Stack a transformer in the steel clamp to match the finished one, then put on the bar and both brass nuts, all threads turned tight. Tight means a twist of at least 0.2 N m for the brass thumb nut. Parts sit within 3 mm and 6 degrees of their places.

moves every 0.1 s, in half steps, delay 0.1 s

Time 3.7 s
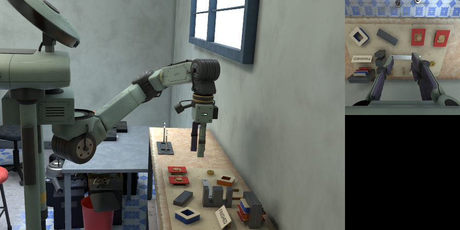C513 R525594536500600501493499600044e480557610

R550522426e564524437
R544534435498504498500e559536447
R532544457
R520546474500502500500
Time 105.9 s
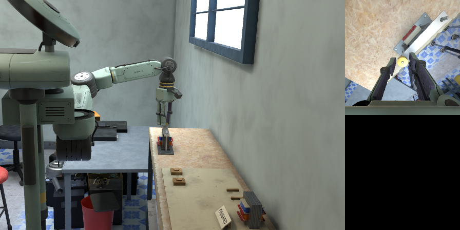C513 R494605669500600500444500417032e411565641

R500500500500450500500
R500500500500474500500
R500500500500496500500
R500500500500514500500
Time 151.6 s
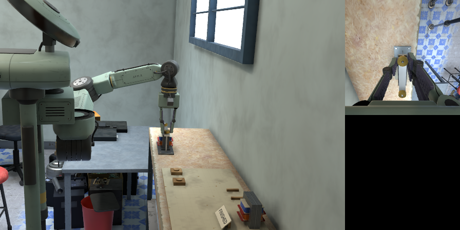C513 R497605639500600500401500512024e411570643

R500500500498614500500e498500500
R498500500500614500500e498496498
R498500500500612500500e500502500
R498500502500612500500e500500500
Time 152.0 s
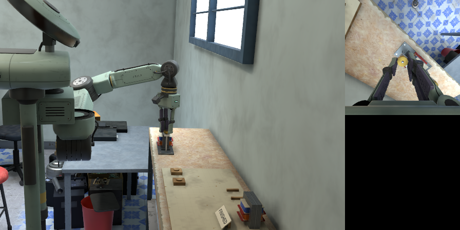C513 R497605639500600500445500584024e410570643

R498500502500612500500e500502502
R498500502500614500500e498498500
R498500502500612500500e500502500
R498500502500614500500e500500500
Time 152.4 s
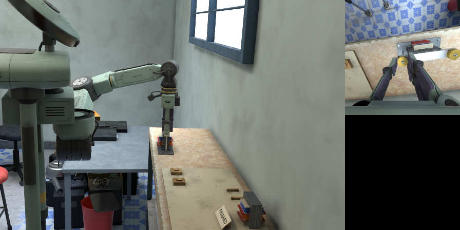C513 R497605639500600499536501593024e410570643

R500500502502616500500e500500500
R500500502502612500500e500500500
R500500502500614500500e498494498
R500500502500614500500e498496498
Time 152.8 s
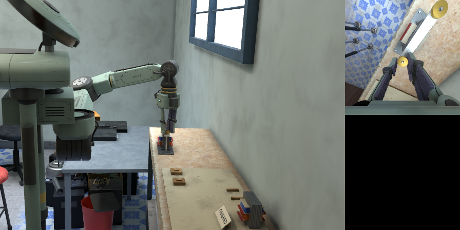C513 R496605639500600500591500542024e410570643

R500500502500612500500e498496498
R500500502500612500500e500500500
R500500502500614500500e500500500
R500500502500614498500e500504502
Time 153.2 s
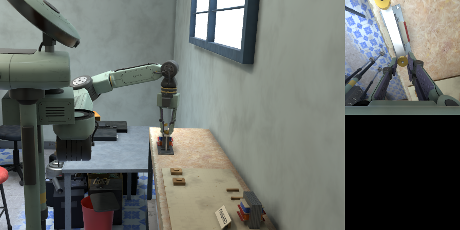C513 R496605639499600500586500450024e410570643

R500500502500612498500e505518506
R500500502500598500500e504510504
R500500502500576500500e500494498
R500500502500550500500
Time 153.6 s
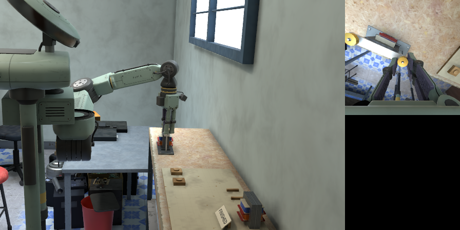C513 R496605639500600500531500405024e410571644

R500500502500528500500
R500500502500512500500
hold
hold
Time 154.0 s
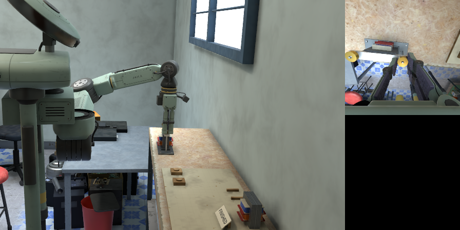C513 R496605639500600500518500402024e411572644

R500500500500500500500
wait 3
R500500502500490500508
R500500502500478500500
R500500500500458500500e495484494
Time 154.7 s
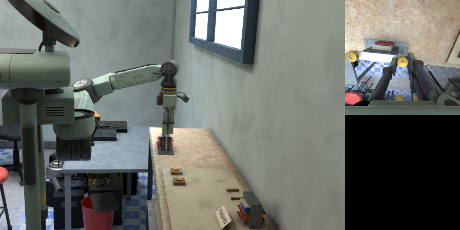C513 R496605639500600500523500403028e411572644

R500500498500438500500
R500500500502414500500e489464485
R500500500502394500500
R498498500500388500500e495484494
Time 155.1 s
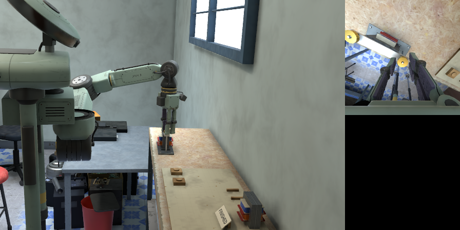C513 R497605639500600500570500429032e409565641

R500500500500386500500e498496498
R500500500500386500500e500502500
R500500498500386500500
R500500500500386500500e500498500
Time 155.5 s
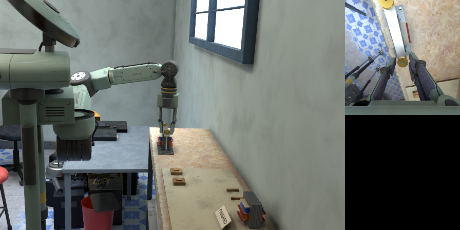C513 R496605639500600500599500517032e409564640

R500500500500386500500e502508504
R502500500500384500500e500502502
R502500500500386500500e502506502
R500500500500386500500
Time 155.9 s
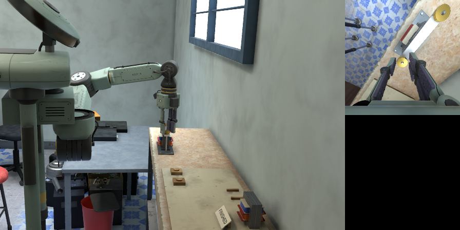C513 R497605639500600500551500586032e409565641

R500500500500388500500e500500500
R500498500500388500500e500498500
R500502500500386500500e502504502
R500502500500384500500e502504502
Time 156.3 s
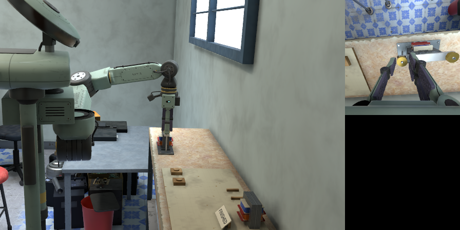C513 R496605639500600500468500595032e409565641

R500500500500386500500e502500500
R500498500500386500500e500496498
R500500500500388500500e500496498
R500500500500388500500e502506502
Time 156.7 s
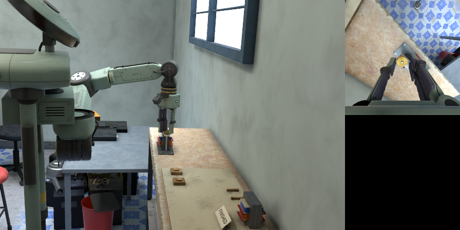C513 R497605639500600500412500547032e409564641

R500500500500386500500
R500500500500388500500e500500500
R500500500500390500500
R500502500500402500500e502502502
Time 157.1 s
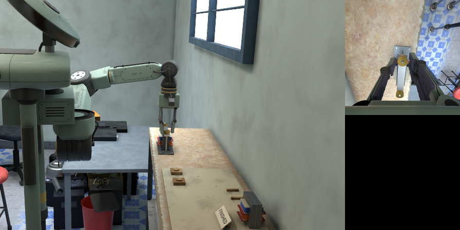C513 R497605639500600500411500455032e408564640

R500500500500422500490e504508504
R500500500500450500500
R500500500500472500500
R500498500500496500500
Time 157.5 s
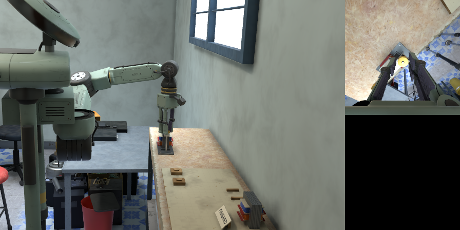C513 R496605639500600500435500424026e409564641

R500500502500516500500
R500500502500540500500
R500500500500564500500
R500500500500588500500
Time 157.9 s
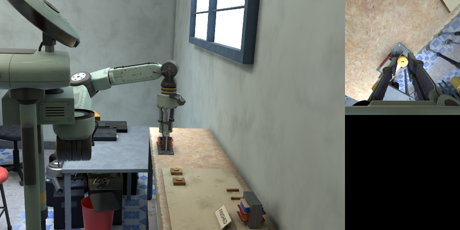C513 R496605639500600500422500437024e410568642

R500500500500604500500e504510504
R500500500500612500500e500500500
R500500500500614500500e498496498
R500500502500614500500e502506502
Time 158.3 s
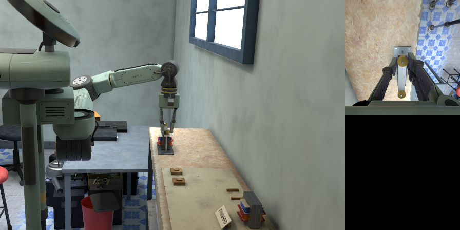C513 R497605639500600500401500511024e410570643

R500500502500612500500e498498500
R500500502500612500500e500504502
R500500502500616500500e498496498
R498500502500616500500e500502500
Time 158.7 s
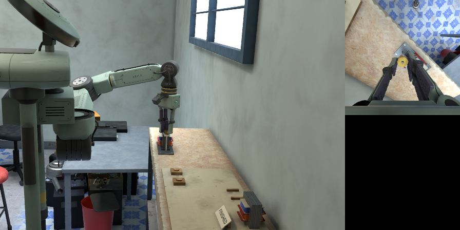C513 R497605639500600500444500583024e410570643

R498500502500612500500e498498500
R498500502500612500500e500504502
R498500502500612500500e498496498
R500500502500614500500e500496498
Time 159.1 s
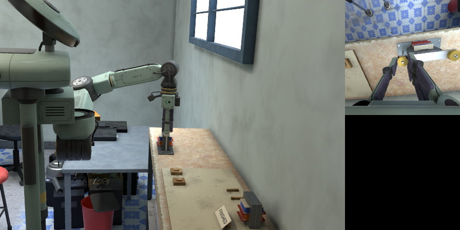C513 R497605639500600499536501593025e410570643

R500500504502614500500e498494498
R500500504502614500500e500504502
R500500504500614500500e498500500
R500500502500616500500e500502500
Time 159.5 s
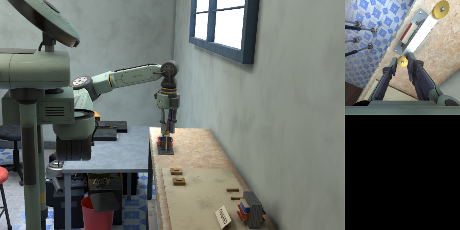C513 R496605639499600500590501544024e410570643

R500500502500614498500e496496498
R500500502500612498500e500500500
R500500502500612500500e500498500
R500500502500614500500e502504502
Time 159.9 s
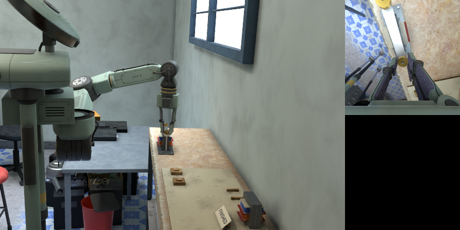C513 R496605639500600499592500460024e410570643

R500500502500612500500e498500500
R500500502500594498500e500502500
R500500502500576500500
R500500502500552500500
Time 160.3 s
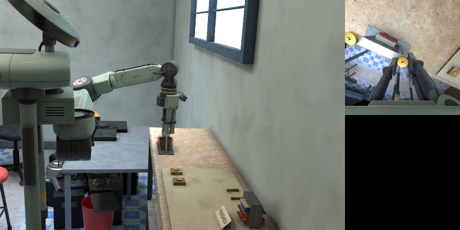C513 R496605639500600500533500405024e411572644

R500500502500528500500e502506502
hold
hold
hold
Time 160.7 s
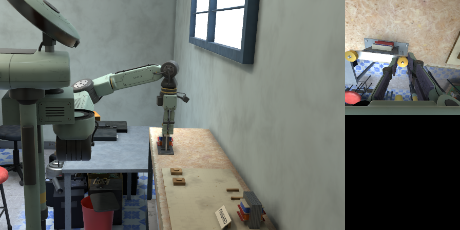C513 R497605639500600499520499402024e411573644

R500500502502492500507
R500500502502480500500
R500500500500458500500
R500500498500436500500e491478491
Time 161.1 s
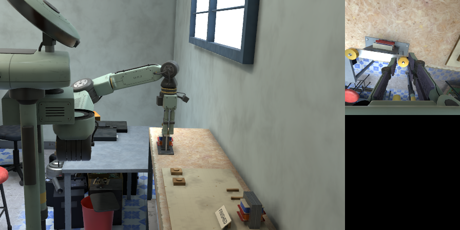C513 R496605639500600500536500407032e411572644

R500500500500414500500e487462485
R500500500500398500500
R500498500500390500500e493482491
R500500500500386500500
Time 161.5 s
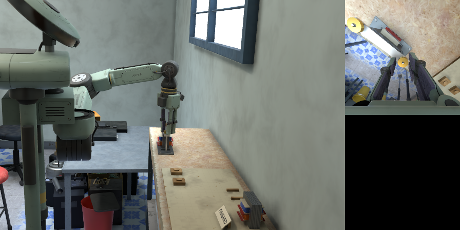C513 R496606639500600500584500446032e409566641

R500500500500386500500e498498500
R500500498500386500500
R500500498500386500500e500506502
R500500500500388500500
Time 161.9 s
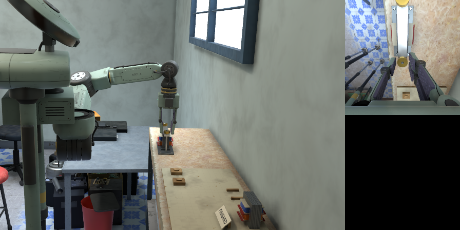C513 R497605639500600500596500529032e409565641

R500500500500388500500e500500500
R500498500500388500500e502498500
R500500500500388500500e502504502
R500502500500386500500e504508504
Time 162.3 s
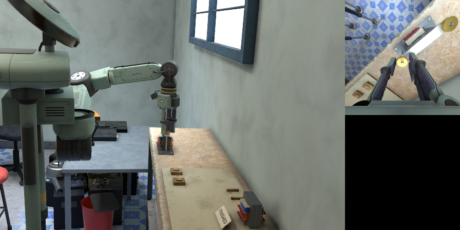C513 R497605639500600500541500591032e408565641

R500500500500386500500e502500500
R500500500500386500500e502496498
R500500500500386500500e500496498
R500500500500386500500e504506502
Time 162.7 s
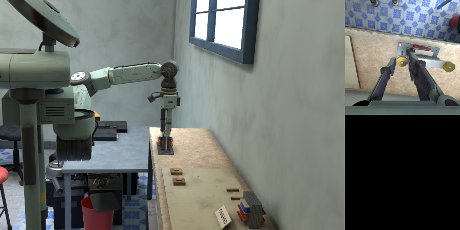C513 R496605639500600500458500591032e408565641

R500500500500386500500
R502500500500388500500e502500500
R500500500500386500500e500498500
R500500502500390500500e500504502
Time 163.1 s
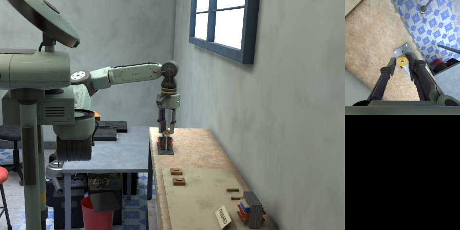C513 R497605639500600500401500517032e409564641

R500500500500386500500e502504502
R500500500500390500500e500504502
R500500500500404500500
R500500500500426500481e498496498
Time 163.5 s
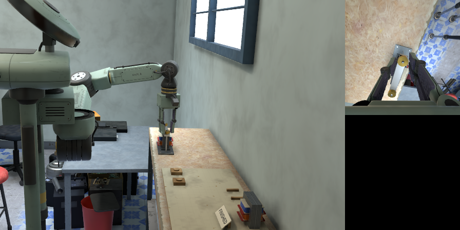C513 R497605639500600500415500447032e409564641

R500500500500450500500
R500500500500472500500
R500500500500496500500
R500500502500516500500
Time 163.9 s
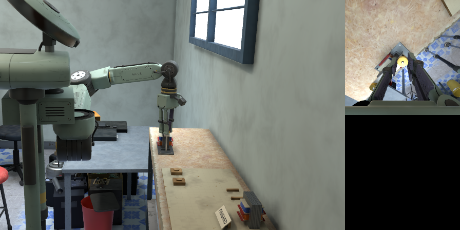C513 R496605639500600500437500423024e409564640

R500500502500540500500
R500500502500564500500
R500500502500588500500e509530513
R500500502500604500500e507524511
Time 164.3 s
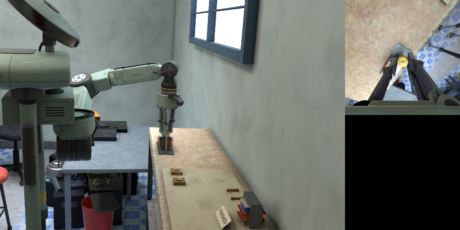C513 R497605639500600500408500460024e410569643

R500500502500612500500e502510504
R500500502500616500500e500506502
R500500502500614500500e498496498
R500500502500614500500e498500500
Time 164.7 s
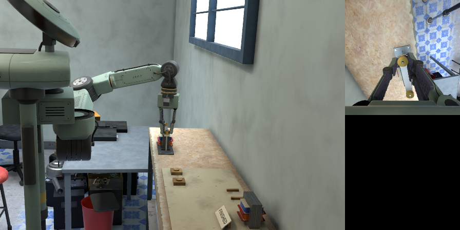C513 R497606639500600500409500542024e410570643

R500500502500616500500e498498500
R500500502500616500500e500500500
R500500502500614500500e498500500
R500500502500614500500e496494498
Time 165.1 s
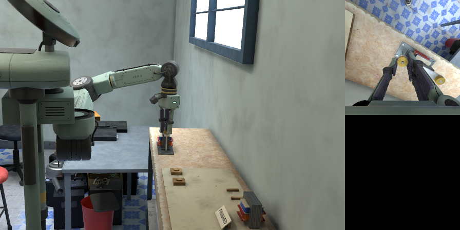C513 R497606639500600500463500593024e411571643

R500500502500614500500e496500500
R500500504500614500500e498500500
R500500504498612500500e498502500
R500500504498614500500e498496498
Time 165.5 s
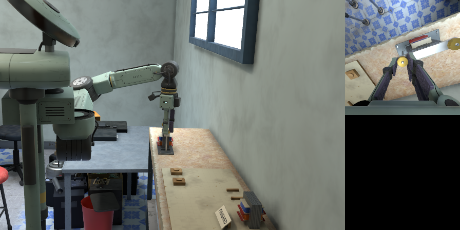C513 R497606639500600500547500589024e410570643

R500500504500614500500e500502500
R500500504500614500500e500500500
R500500504500614500500e500504502
R500500504500614500500e500498500
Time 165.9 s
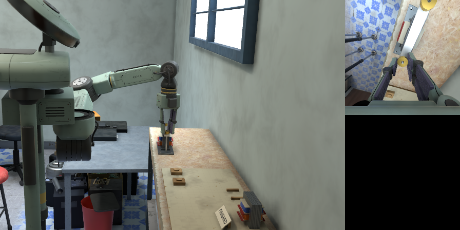C513 R496606639500600499597500523024e410571643

R500500504500614500500e500500500
R502500504500614498500e498500500
R502500504500616498500e500502500
R500500502502612500500e504510504
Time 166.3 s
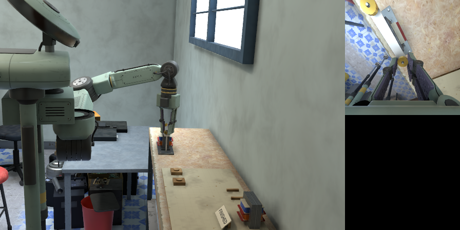C513 R496606639500600499581500441025e410571643

R500500502502598500500e500498500
R498500502500580500500e498496498
R498500502500552500500
R500500502500528500500
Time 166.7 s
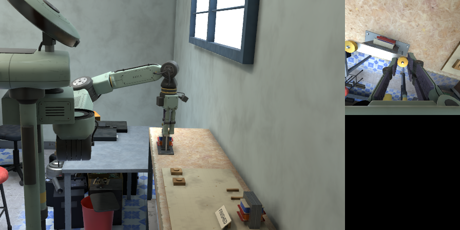C513 R496606639500600500528500404024e411572644

R500500502500514500500
hold
hold
R500500500500500500500
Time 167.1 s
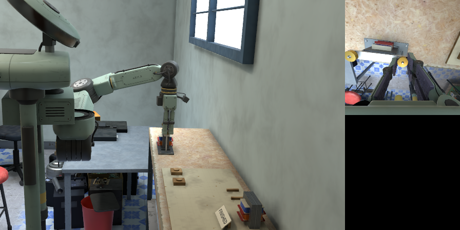C513 R497606639500600499521499402024e411572644

hold
hold
hold
R500500500500500500516
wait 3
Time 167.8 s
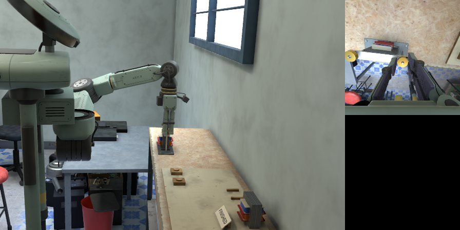C513 R497606639500600499521499402038e411572644

hold
hold
hold
R500488502500490500500
R500474502502476500500
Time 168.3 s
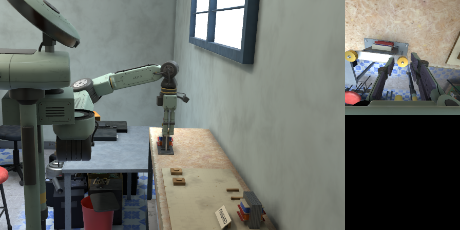C513 R497605639500600499523500403040e411572644

R499468512502448500500e497462486
R498468526500420500500e494456481
R497478538500404500500e493470487
R494492542500402500500e497486494
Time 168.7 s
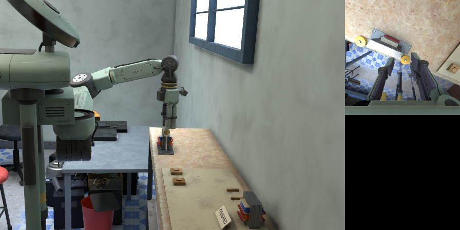C513 R496598644500600500570500428040e410564641

R494498544500400500500e496494498
R496500544500402500500e500502500
R496500544502402500500e504504502
R496500542502402500500e504500500
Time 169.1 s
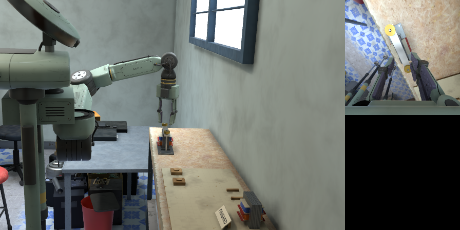C513 R495598653500600500599500487040e410564641

R497500540500402500500e504498500
R496500542500404500500e504500500
R496502544502404500500e506498501
R496506544502402500500e506504502
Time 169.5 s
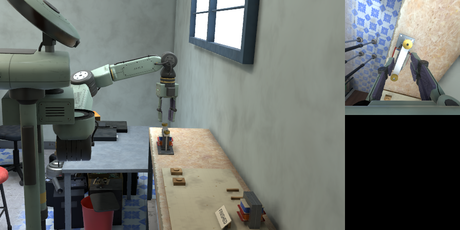C513 R495598662500600500582500557040e411564641

R497518538500402500500e502506502
R498530528500408500500e499514506
R499532516502434500500
R500526504500468500473
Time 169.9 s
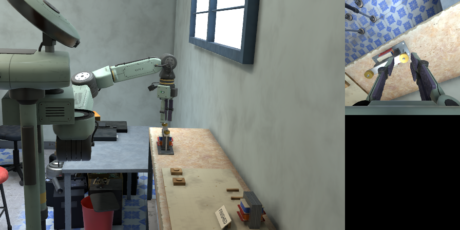C513 R494603669500600500526500597040e411566642

R498514500500488500500
R500504500
hold
hold
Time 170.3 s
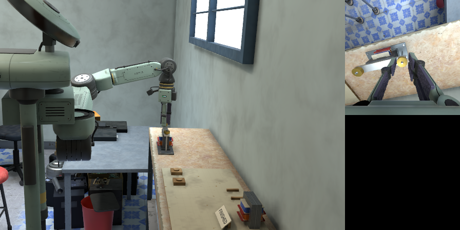C513 R494605669500600500517500599024e411567642

hold
hold
R502500502500506500500
R502500502500514500500
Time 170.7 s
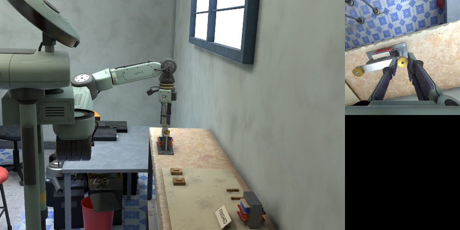C513 R494605669500600500517501599024e411567642

R502500502500536498500
R502500502500560498500e500512504
R502500502500582500500
R502500502502602500500e503520506
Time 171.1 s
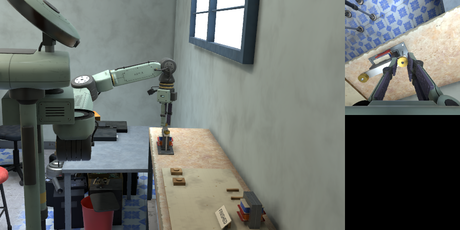C513 R494606669500600499548501588024e412570643

R502500502500612498500e501518506
R500500502500616498500e498498500
R500500502500614500500e498494498
R500500502502616500500
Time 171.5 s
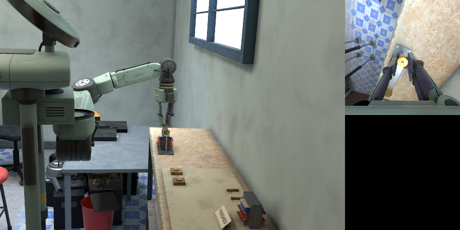C513 R494606669500600500597500525024e412571644

R502500500500614500500e502500500
R500500502500612500500e496490496
R500500502500598498500
R500500502500580500500e502512504
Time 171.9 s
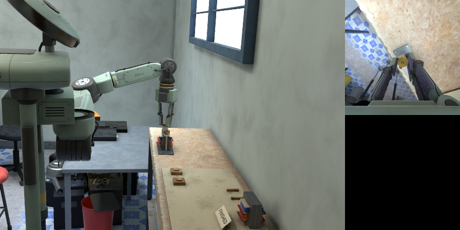C513 R494606669500600500584500445025e412572644

R500500502500558500500
R498500500500534500500
R498500500500516500500
hold
